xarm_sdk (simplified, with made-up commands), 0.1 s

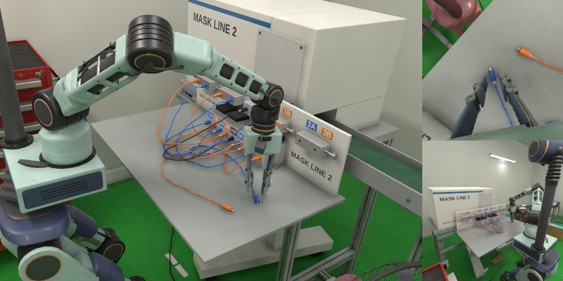R 476 -293 45, -4 -7 -100, -89 46 0, 29. Base. Camera -151 -991 696, 48 73 -48, 85 -53 5
arm.set_servo_cartesian([476.1, -293.2, 44.7, -179.8, -4.7, -117.4])
arm.set_gripper_position(181)
base.move(0.0, 0.0, 0.0)

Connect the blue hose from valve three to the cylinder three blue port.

arm.set_servo_cartesian([476.5, -293.3, 26.7, -179.8, -4.7, -117.1])
base.move(-0.1, 0.0, 0.0)
